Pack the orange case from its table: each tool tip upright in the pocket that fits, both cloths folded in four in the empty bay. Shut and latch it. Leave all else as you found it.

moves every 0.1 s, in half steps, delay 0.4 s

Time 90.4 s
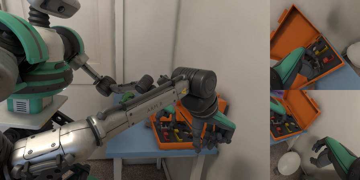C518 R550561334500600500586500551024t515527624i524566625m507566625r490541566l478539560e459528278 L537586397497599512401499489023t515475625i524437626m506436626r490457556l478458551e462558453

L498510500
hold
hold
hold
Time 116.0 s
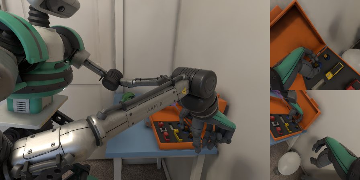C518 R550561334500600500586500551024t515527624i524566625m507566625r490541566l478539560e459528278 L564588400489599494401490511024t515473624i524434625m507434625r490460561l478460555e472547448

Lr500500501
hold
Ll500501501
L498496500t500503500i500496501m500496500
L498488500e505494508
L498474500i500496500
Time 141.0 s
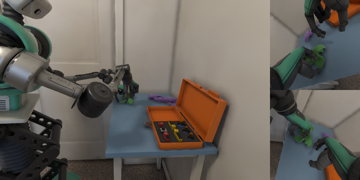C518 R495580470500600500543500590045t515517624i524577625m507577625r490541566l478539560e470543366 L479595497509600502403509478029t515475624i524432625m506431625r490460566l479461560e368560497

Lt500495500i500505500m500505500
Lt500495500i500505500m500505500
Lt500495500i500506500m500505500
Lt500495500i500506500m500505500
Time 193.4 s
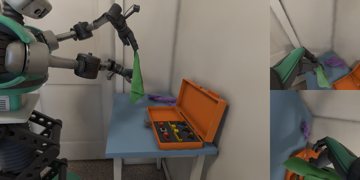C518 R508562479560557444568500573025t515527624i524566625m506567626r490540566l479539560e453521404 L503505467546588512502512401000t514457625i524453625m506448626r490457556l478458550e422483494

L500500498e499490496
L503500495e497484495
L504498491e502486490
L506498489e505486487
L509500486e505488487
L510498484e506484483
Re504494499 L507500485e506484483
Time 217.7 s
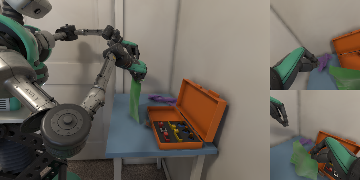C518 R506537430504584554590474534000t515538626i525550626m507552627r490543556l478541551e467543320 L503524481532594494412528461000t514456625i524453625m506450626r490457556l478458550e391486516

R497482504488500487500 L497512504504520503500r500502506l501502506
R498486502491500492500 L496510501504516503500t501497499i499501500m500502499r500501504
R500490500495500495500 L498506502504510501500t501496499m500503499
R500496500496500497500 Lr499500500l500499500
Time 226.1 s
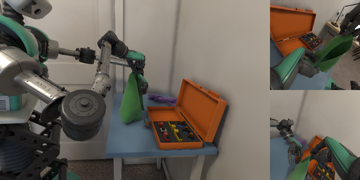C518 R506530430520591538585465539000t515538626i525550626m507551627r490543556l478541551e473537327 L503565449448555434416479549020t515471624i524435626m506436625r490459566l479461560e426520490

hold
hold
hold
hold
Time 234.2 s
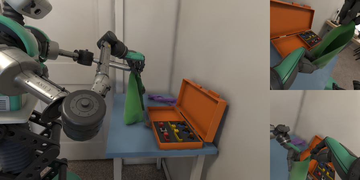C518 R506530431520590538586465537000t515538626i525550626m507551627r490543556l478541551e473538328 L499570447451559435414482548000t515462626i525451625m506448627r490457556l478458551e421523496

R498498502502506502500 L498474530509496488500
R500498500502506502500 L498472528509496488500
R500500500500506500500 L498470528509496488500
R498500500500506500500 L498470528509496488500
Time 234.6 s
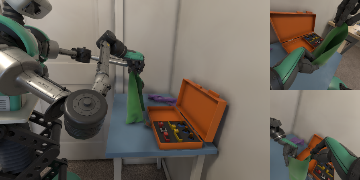C518 R506530431520591537589467532000t514538626i525550626m507552627r490543556l478541551e473538330 L499566454460567438411487544000t515462626i525451625m506448627r490457556l478458551e416520503

R498500500502506502500 L499470526509496488500
R498500502502506502500 L499468524508496489500
R498500500502506502500 L499466524508496489500
R498498500502506502500 L499466522509496488500e478476516
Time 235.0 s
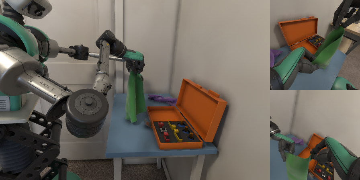C518 R506530431521590537590468528000t514538626i525550626m507552627r490543556l478541551e474538332 L499561460468575442409493541000t515462626i525451625m506448627r490457556l478458551e411516508

R498498500500506502500 L500466520507496487500
R498500500500506502500 L500464518506496489500
R500500502502506502500 L500464518508496489500
R500500502502506502500 L500462518509494488500
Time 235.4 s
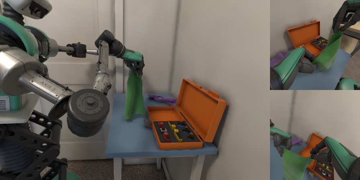C518 R505530431521590537592469523000t514538626i525549626m507552627r490543556l478541551e474539333 L499554466477581446407498538000t515462626i525451625m506448627r490457556l478458551e406513511

R498498500500506502500 L501462516509494488500
R498498500502508500500 L501462515509496486500
R500498500502508500500 L500462510509496486500
R498500500502506502500 L500464510509496488500
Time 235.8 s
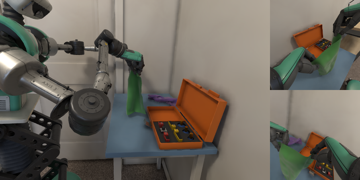C518 R505530431521590537594470519000t514538626i525549626m507552627r490543556l478541551e474539335 L500547471486586450406505535000t515462626i525451625m506448627r490457556l478458551e402509514

R498498502502506502500 L500462508511496488500
R498498500500506502500 L501464506511496488500e482478506
R500498500500506502500e503494505 L501468506509494488500
R500500500502506502500e502494502 L501476504506496491500
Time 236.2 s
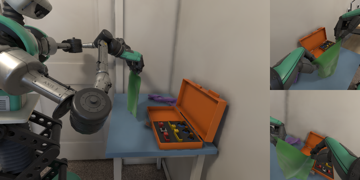C518 R505530431522590537595471514000t514538626i525549626m507552627r490543556l478541551e474539337 L500539474497590456406512532000t515462626i525451625m506448627r490457556l478458551e398506516

L500484502504498493500
hold
L500496500
L500498500
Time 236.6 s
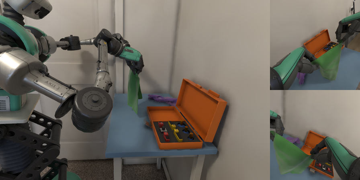C518 R505530431522591536596473510000t514538626i525549625m507552627r490543556l478541551e475539338 L501532476506593463406518529000t515462626i525451625m506448627r490457556l478458551e394502518

hold
hold
hold
hold
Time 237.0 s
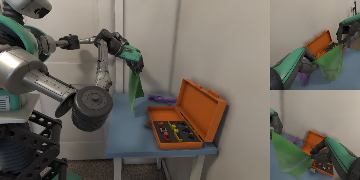C518 R505530431522591536596473508000t514538626i525549625m507552627r490543556l478541551e475538338 L501530476510593465407521529000t515462626i525451625m506448627r490457556l478458551e393501518

hold
hold
hold
hold
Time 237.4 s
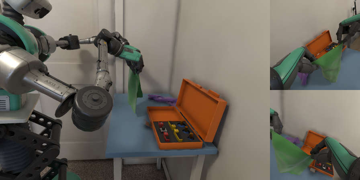C518 R505530431522591536596473508000t514538626i525549625m507552627r490543556l478541551e475538339 L501530476510593464407521529000t515462626i525451625m506448627r490457556l478458551e393501518

hold
hold
hold
hold
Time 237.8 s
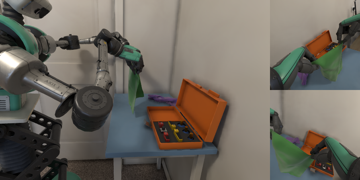C518 R505530431522591536596473508000t514538626i525549625m507552627r490543556l478541551e475538339 L501530476510593464407521529000t515462626i525451625m506448627r490457556l478458551e393501518

hold
hold
hold
hold
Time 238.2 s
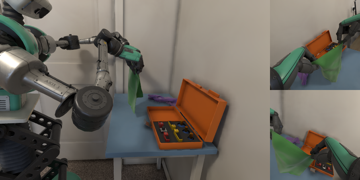C518 R505530431522591536596473508000t514538626i525549625m507552627r490543556l478541551e475538338 L501530476510593464407521529000t515462626i525451625m506448627r490457556l478458551e393501518

hold
hold
hold
L500500500500498500500
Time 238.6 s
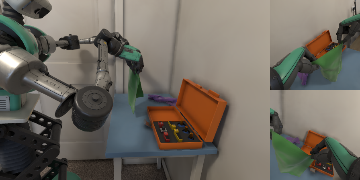C518 R505530431522591536596473508000t514538626i525549625m507552627r490543556l478541551e475538338 L501530476510593464407521529000t515462626i525451625m506448627r490457556l478458551e393501518

L500500500500494502500
R500498500500500502500 L498500502500490502500
L498502502502488502500
R498498500500500502500 L497504504501486504500
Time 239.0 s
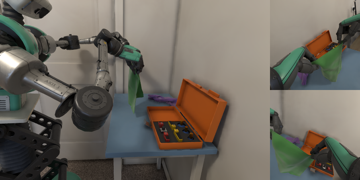C518 R505530431522591536596473508000t514538626i525549625m507552627r490543556l478541551e475538338 L501530476510593464407521529000t515462626i525451625m506448627r490457556l478458551e393501518

R498498500500500502500 L497504504499486504500
R498498500499500504500 L499502504499484504500
R500498500499500504500 L500504502501484504500
R500498500501500506500 L498504502501484504500
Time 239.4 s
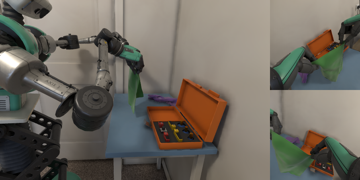C518 R505530431521591536596474508000t514538626i525549625m507552627r490543556l478541551e475538339 L501530477511593465405520523000t515462626i525451625m506448627r490457556l478458551e392500518

R500498500501500506500 L498504502501486504500
R498500500499500506500 L498502502502486502500
R498498500499500504500 L499502504502484502500
R500498500499500504500 L499504504501484504500
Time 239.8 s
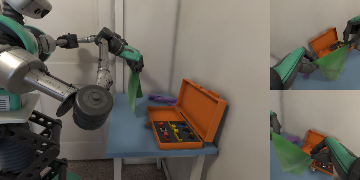C518 R504530431519591536597477508000t514538626i525549625m507552627r490543556l478541551e475538339 L501531477512593466402516512000t515462626i525451625m506448627r490457556l478458551e391499519

R500498500499500504500 L497504504501484504500
R500498500499500504500 L498502502501484504500
R498498500499500504500 L498502502499486504500
L500502502499486504500
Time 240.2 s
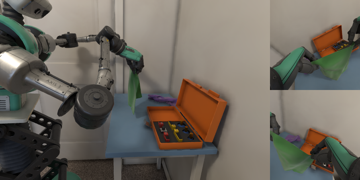C518 R504530431515592536598481508000t514538626i525549625m507552627r490543556l478541551e475538340 L501532478513594468401514501000t515462626i525451625m506448627r490457556l478458551e390497519

R500498500502500502500 L499504504501486504500
L498502502502490502500
R500500500500500502500 L498500500500494502500
hold
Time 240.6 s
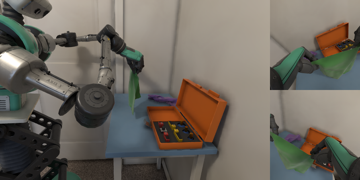C518 R504530431512593535598484508000t514538626i525549625m507552627r490543556l478541551e475538341 L500533479514594470401511489000t515462626i525451625m506448627r490457556l478458551e390496519

L500500500
hold
hold
hold
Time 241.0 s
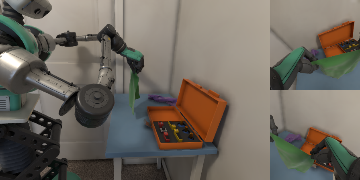C518 R504529431511593535599485508000t514538626i525549625m507552627r490543556l478541551e475538342 L500533479514595471402509482000t514462626i525451625m506448627r490457556l478458551e390496519

hold
hold
hold
hold
hold
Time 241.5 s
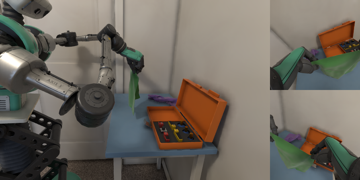C518 R504530431511593535599485508000t514538626i525549625m507552627r490543556l478541551e475538342 L500534479514595471402508481000t514462626i525451625m506448627r490457556l478458551e390496519

Le502526502
Le508548502
Le506556501
Le509554498
Le511556494
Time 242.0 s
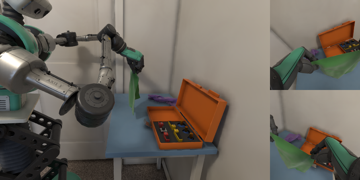C518 R504529431511593535599485508000t514538626i525549625m507552627r490543556l478541551e475538342 L500533479514595471402508482000t514462626i525451625m506448627r490457556l478458551e390496519

Le510556492
Le513556488
Le514558484
L500500500e516560481
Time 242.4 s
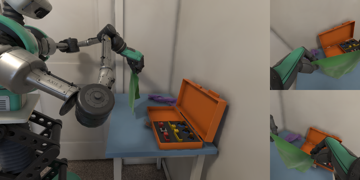C518 R504530431511593535599485508000t514538626i525549625m507552627r490543556l478541551e476538342 L500534479513595471402508482000t514462626i525451625m506448627r490457556l478458551e392506519

Le518562475
L500500500500498500500e521564470
Le522562466
L500500500500500500500e525562458
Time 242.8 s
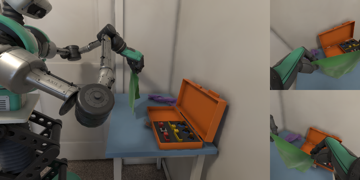C518 R504529431511593535599485508000t514538626i525549625m507552627r490543556l478541551e475538342 L500534479513595471402508482000t514462626i525451625m506448627r490457556l478458551e394519516

L500500500e528560453
L500500500e530556445
Le530548447
L500498500
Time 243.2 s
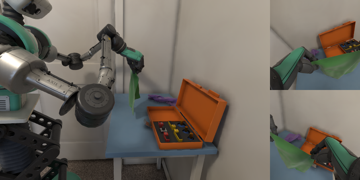C518 R504530431511593535599485508000t514538626i525549625m507552627r490543556l478541551e475538342 L500534479514595471402509481000t514462626i525451625m506448627r490457556l478458551e399532510

hold
hold
L498500500
hold
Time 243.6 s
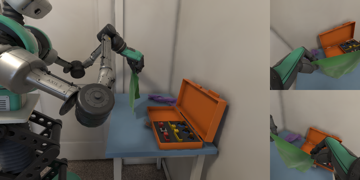C518 R504530431511593535599485508000t514538626i525549625m507552627r490543556l478541551e475538342 L500534479514595471402509481000t514462626i525451625m506448627r490457556l478458551e405544499

hold
hold
R501502496 L500502498
R503506495500500498500 L501506494500498498500
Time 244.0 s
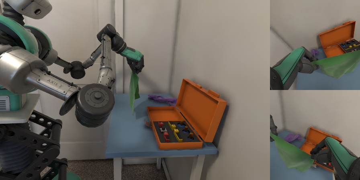C518 R504529431511593535599485508000t514538626i525549625m507552627r490543556l478541551e476538342 L500534479514595471402509481000t514462626i525451625m506448627r490457556l478458551e405544498

R506512493501498496500 L502512490501498496500
R506518489501496496500 L502516488501498494500
R509520488501496496500 L502520488502498492500
R509520488501498494500 L505522487502498492500
R509522488501498494500 L505522487502498492500
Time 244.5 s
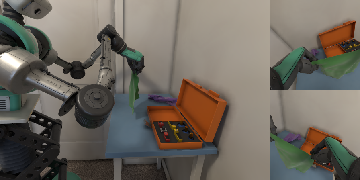C518 R504530431511593535598485508000t514538626i525549625m507552627r490543556l478541551e475538341 L500534479514595471402509481000t514462626i525451625m506448627r490457556l478458551e405545498

R509522488501496496500 L503520486500498492500e489522485
R511522488501496496500 L503522486501498494500
R511522488501496494500 L503522486501498494500
R509522488501496494500 L505522487502498492500
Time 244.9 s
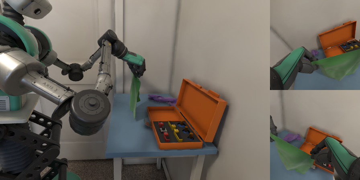C518 R506534428514592536598481510000t514538626i525549625m507552627r490543556l478541551e473540335 L501539476519594473403514480000t514462626i525451625m506448627r490457556l478458551e402549497

R509522488501496496500 L503522486502498492500
R509520488501498496500 L503520486502498492500
R509518488501498496500 L502518488501498494500
R508514491501498496500 L502514490501498496500
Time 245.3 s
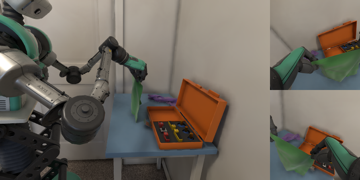C518 R509539426516591537597478513000t514538626i525549625m507552627r490543556l478541551e471542329 L502543473524593474404519479000t514462626i525451625m506448627r490457556l478458551e400553495

R505510495 L501508494
L500504498500500498500
R500500500
L500500500
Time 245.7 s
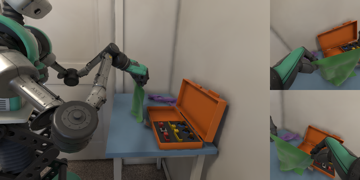C518 R511544423518591538596474515000t514538626i525549625m507552627r490543556l478541551e468543324 L503548471530592475406524478000t514462626i525451625m506448627r490457556l478458551e397556493

hold
hold
hold
hold
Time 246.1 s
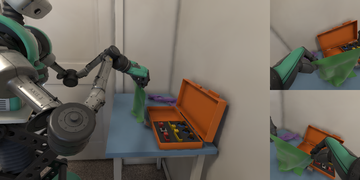C518 R512545423519591538595474515000t514538626i525549625m507551627r490543556l478541551e467544323 L504549470531592476406526477000t514462626i525451625m506448627r490457556l478458551e396557492

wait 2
B505501498
B512502495
B520503492
B527505490
B532506488
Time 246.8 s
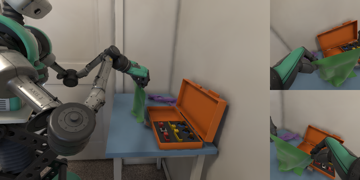C518 R512545423519591538595474515000t514538626i525549625m507551627r490543556l478541551e467544323 L504549470531592476406526477000t514462626i525451625m506448627r490457556l478458551e396557492

B535506486
B535505486
B533505487
B530505488
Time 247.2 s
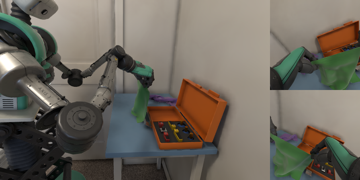C518 R519545424520590538595473513000t514538626i525549625m507551627r490543556l478541551e472544325 L512549471531592475406526479000t514462626i525451625m506448627r490457556l478458551e405557496

B525504490
B518503493
B509502497
hold
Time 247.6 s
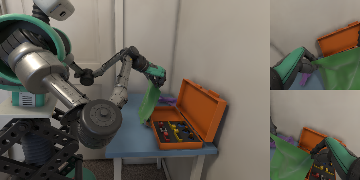C518 R533545426521591537596474510000t514538626i525549625m507552627r490543556l478541551e482544329 L528549474529592474405526483000t514462626i525451625m506448627r490457556l478458551e422557502

hold
hold
hold
hold
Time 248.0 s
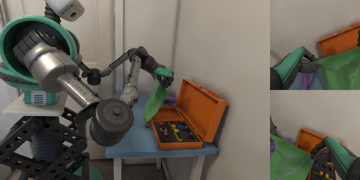C518 R541545427522591536596474508000t514538626i525549625m507552627r490543556l478541551e488544331 L537550475528592473404525485000t514462626i525451625m506448627r490457556l478458551e431557506

hold
hold
hold
hold
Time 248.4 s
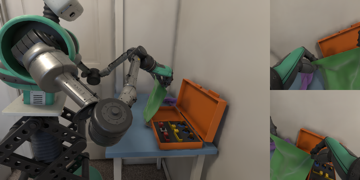C518 R540545427522590536596474507000t514538626i525549625m507552627r490543556l478541551e488544331 L536549475529592473404526485000t514462626i525451625m506448627r490457556l478458551e431557506

hold
hold
hold
R502498500 L502498498
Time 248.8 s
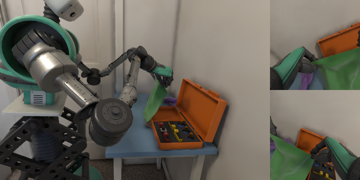C518 R540545427522591536596474508000t514538626i525549625m507552627r490543556l478541551e488544331 L536549475529592473404526485000t514462626i525451625m506448627r490457556l478458551e431557506

R506500499500500498500 L506500499500500498500
R512500498501500496500 L510502499501500496500
R519502496501500494500 L514504498501500494500
R523502497501500492500 L517504496501500492500
R523502497501500492500 L519504496501500492500
R523502497501500494500 L519504496501500492500
